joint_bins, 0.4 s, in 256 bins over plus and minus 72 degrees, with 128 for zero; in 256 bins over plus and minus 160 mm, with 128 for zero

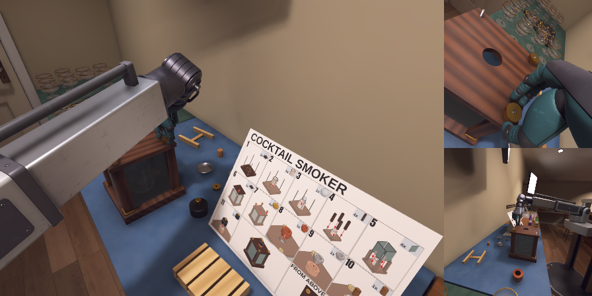R joints -9 96 216 34 -81 -68, 749 215 1081, 1 -1 -100, 25 97 -1, 34, tips 15 23 122, 23 72 123, 6 72 123, -8 31 78, -18 32 70. Torso joints 706. Base. Camera 366 -294 1457, 65 52 -56, 61 -79 -2

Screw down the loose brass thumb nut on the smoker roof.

128 128 128 128 128 128 68 128 132 128 128 125 128 128 123 128 128 128 128 128 128 128 128 128 128 128
